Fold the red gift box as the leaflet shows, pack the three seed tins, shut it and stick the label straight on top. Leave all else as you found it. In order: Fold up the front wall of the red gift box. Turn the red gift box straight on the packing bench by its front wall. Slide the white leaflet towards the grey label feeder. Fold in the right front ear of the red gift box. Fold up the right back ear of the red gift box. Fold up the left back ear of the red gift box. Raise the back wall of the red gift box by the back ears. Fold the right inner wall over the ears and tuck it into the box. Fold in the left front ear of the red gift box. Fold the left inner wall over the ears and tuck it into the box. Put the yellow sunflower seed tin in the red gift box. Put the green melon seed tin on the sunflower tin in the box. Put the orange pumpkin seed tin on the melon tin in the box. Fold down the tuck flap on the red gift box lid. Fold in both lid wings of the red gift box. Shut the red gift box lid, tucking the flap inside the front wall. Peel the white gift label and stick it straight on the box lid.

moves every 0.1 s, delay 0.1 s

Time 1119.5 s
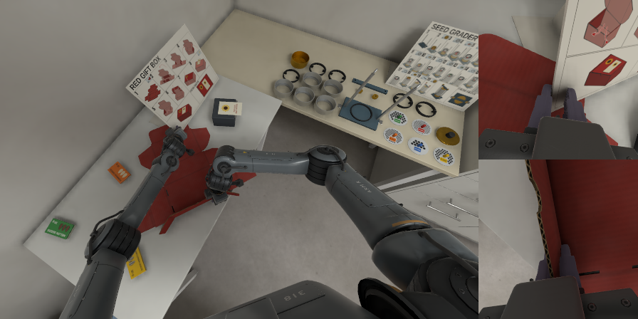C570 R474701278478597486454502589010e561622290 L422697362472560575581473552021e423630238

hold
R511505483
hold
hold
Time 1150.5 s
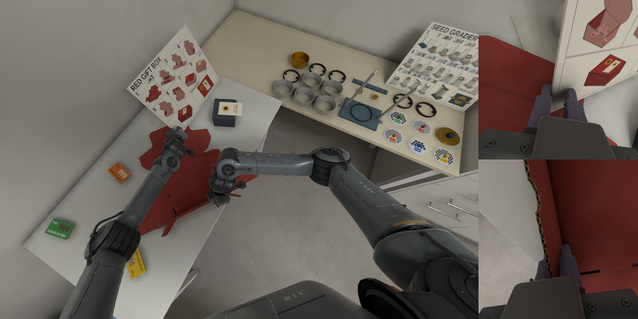C570 R476701277477597488454500589011e565623290 L422697361473561575581473552022e423630237

hold
R513507476
hold
hold
hold
hold
hold
hold
R513506476
hold
hold
hold
hold
hold
hold
hold
hold
R514507475
hold
hold
hold
hold
hold
hold
hold
hold
hold
hold
hold
hold
L487507505
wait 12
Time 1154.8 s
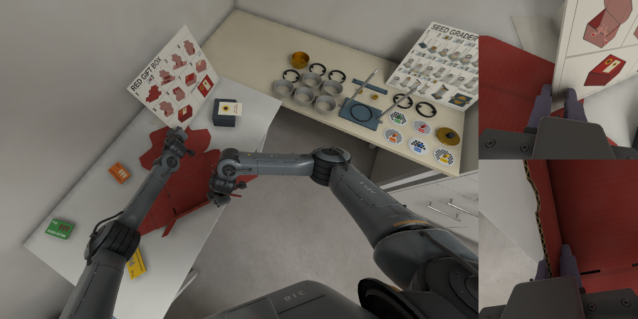C570 R476701277477597488454500589011e565623290 L423697361473561575581473552022e423630237

hold
hold
hold
hold
hold
hold
hold
hold
R514506475
hold
hold
L487507505
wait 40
R513507475
hold
hold
hold
hold
hold
hold
hold
hold
R514506475
hold
hold
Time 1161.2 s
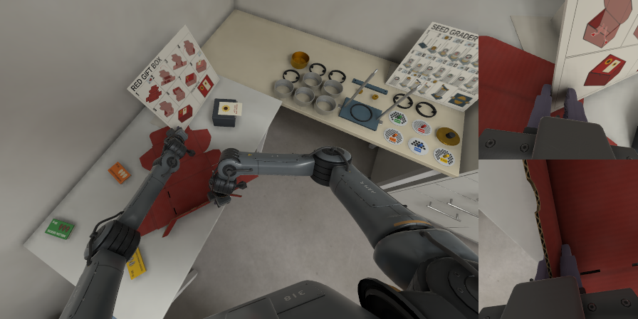C570 R476701276477597488454500589011e565623290 L423697361473561575581473552022e423630237

hold
hold
L487507505
hold
R513507474
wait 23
R514507474
hold
hold
hold
hold
hold
hold
hold
hold
hold
hold
hold
hold
hold
hold
hold
hold
hold
hold
hold
L486507505498495501500
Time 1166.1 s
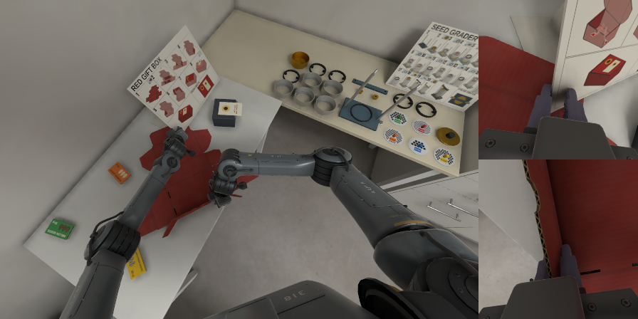C570 R477701276477597488454500589011e566624289 L423697361473561575581473552022e423630237

hold
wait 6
R514506474
hold
hold
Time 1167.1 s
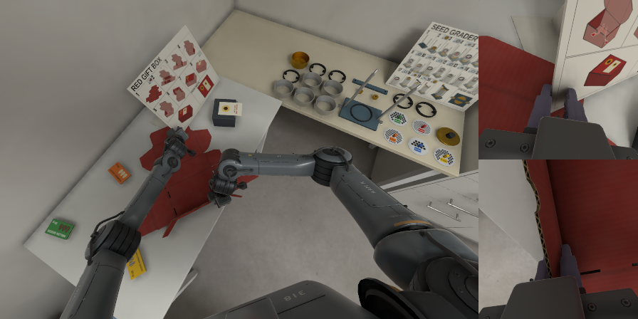C570 R477701276477597488454500589011e566624290 L423697361472561574581473552022e423630237

hold
hold
hold
L486507505
hold
hold
hold
hold
hold
hold
hold
hold
hold
hold
hold
hold
hold
hold
hold
hold
R514507474 L486507505
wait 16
L486507505
hold
hold
hold
hold
R514507474
hold
hold
hold
hold
hold
hold
hold
hold
hold
hold
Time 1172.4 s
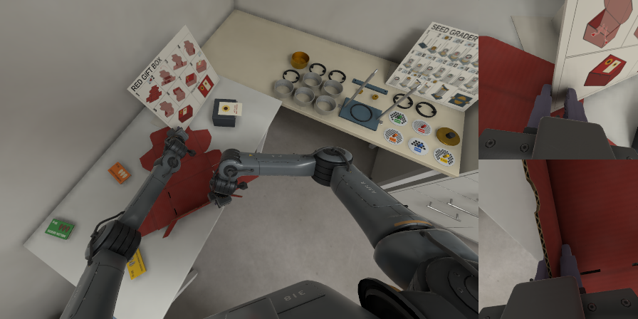C570 R477701276477597488454500589012e566624290 L423697361472561574581473552022e423630237

hold
hold
L486507505
hold
hold
hold
hold
hold
hold
R514507474
hold
hold
hold
hold
hold
hold
hold
hold
hold
hold
hold
hold
R514507473
hold
hold
hold
hold
hold
hold
L486507505
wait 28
R514508473
hold
hold
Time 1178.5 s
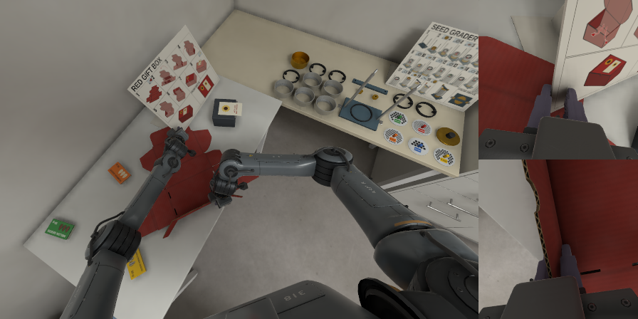C570 R477701276477597488454500589012e566624289 L423697361472561574581473552022e423630237

R514508474490498494500
R514509474
hold
hold
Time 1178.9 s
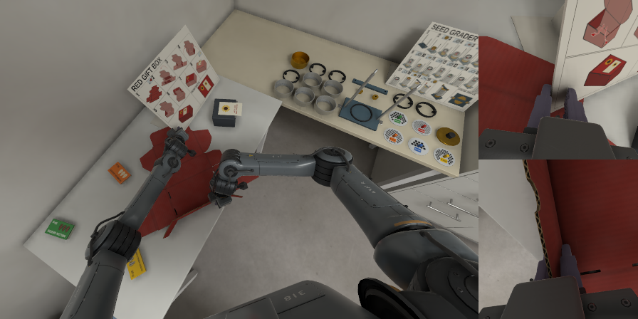C570 R477701276477597488453500588012e566624289 L423697361472561574581473552022e423630237

R514508474
R514509474
hold
hold
hold
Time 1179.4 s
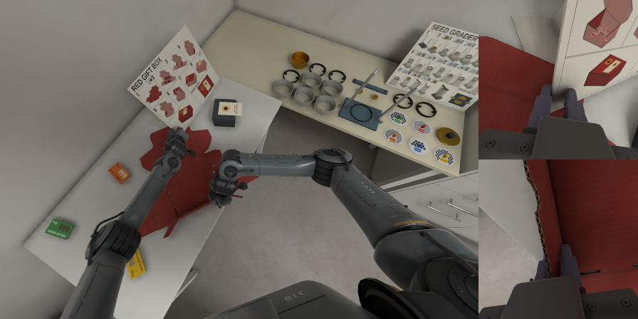C570 R477702276477597488453500588012e566624289 L423697361472561574581473552022e423630237

hold
hold
hold
hold
hold
hold
R514507473
hold
hold
hold
hold
hold
hold
hold
hold
hold
hold
hold
hold
hold
hold
hold
hold
R515508473
hold
hold
L486507505
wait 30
R515507473
hold
R515508473
hold
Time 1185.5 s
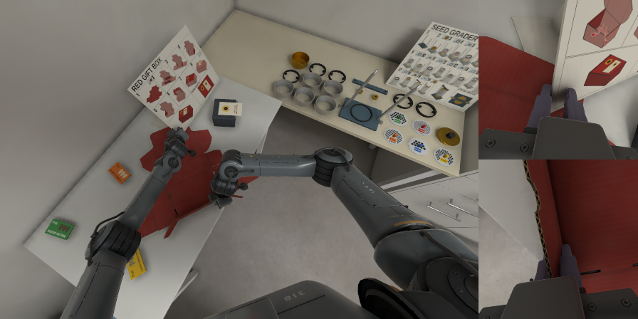C570 R477701276477597488453500588012e567624289 L423697361472561574581473552022e423630237

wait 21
R515508473
hold
hold
hold
hold
hold
hold
hold
hold
hold
hold
hold
hold
hold
hold
hold
hold
R515507472
hold
hold
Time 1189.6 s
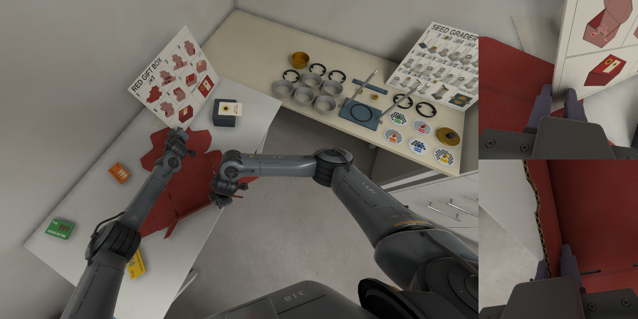C570 R478701275477597488453500588012e567624289 L424697361472561574581473552022e423630237

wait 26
R515508472
hold
hold
hold
hold
hold
hold
hold
hold
L485507505
hold
hold
hold
hold
hold
hold
hold
hold
hold
hold
hold
hold
hold
hold
hold
hold
hold
hold
hold
hold
hold
hold
R515508472
hold
hold
hold
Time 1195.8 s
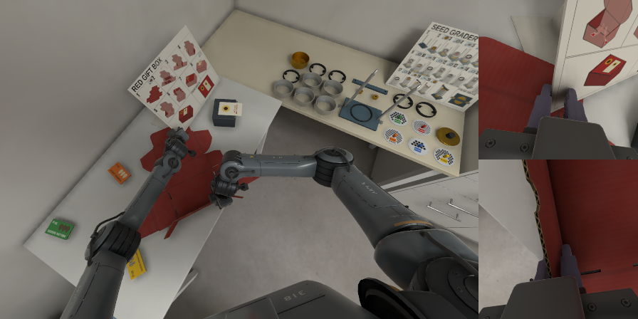C570 R478702275477597488453500588012e567624289 L424697361472561574581473552022e423631236

hold
hold
hold
hold
hold
hold
hold
hold
hold
hold
hold
hold
hold
R516508472
hold
hold
hold
L485507505
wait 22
L485507506
hold
hold
hold
hold
hold
hold
hold
hold
hold
hold
hold
hold
hold
hold
hold
hold
hold
hold
hold
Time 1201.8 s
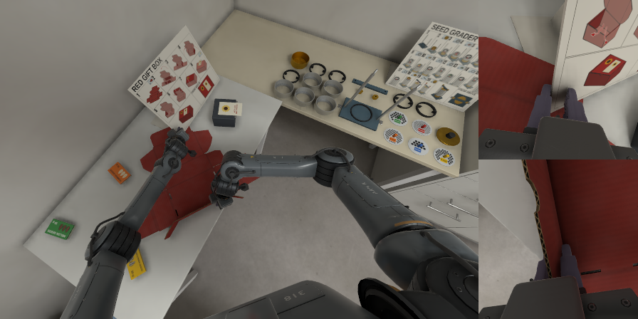C570 R478702275477597488453500588012e567624289 L424697361472561574581473552022e423631236

hold
hold
hold
hold
hold
hold
hold
hold
hold
hold
hold
hold
R515507472 L485507506
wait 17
R516508473
hold
hold
hold
hold
hold
hold
hold
hold
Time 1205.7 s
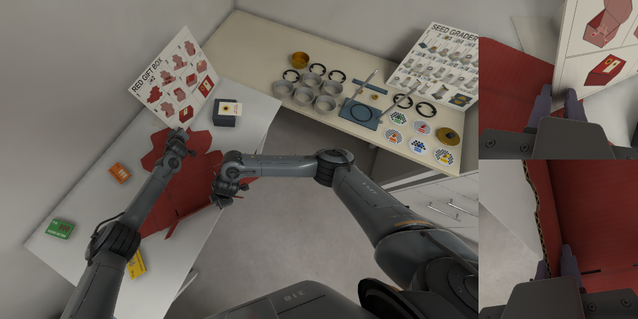C570 R478701275477597488453500588012e568624289 L424697361472561574581473552022e423631236

hold
hold
R515508472
hold
hold
R515508472490498494500
hold
hold
hold
hold
hold
hold
hold
hold
hold
hold
hold
hold
L485507506
hold
hold
hold
hold
hold
hold
hold
hold
hold
hold
hold
hold
hold
hold
hold
hold
hold
hold
hold
hold
hold
hold
hold
hold
R515508473
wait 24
R515507473
hold
hold
R515508473
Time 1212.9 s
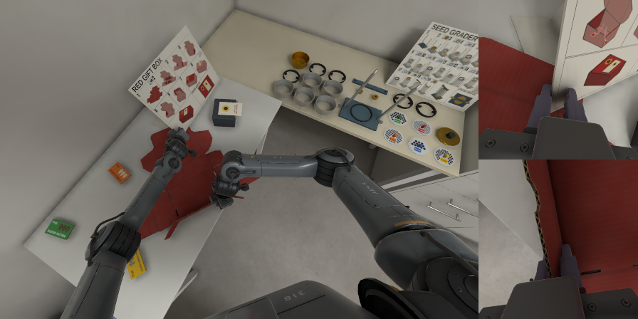C570 R479701275477597488453500588012e568624289 L424697360472561574581473552022e423631236

hold
hold
hold
hold
hold
hold
hold
hold
hold
hold
hold
hold
R515508473
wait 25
L484507505
hold
hold
R515508473
hold
hold
hold
hold
hold
hold
hold
hold
hold
hold
hold
hold
hold
R515507473
hold
hold
R515508473
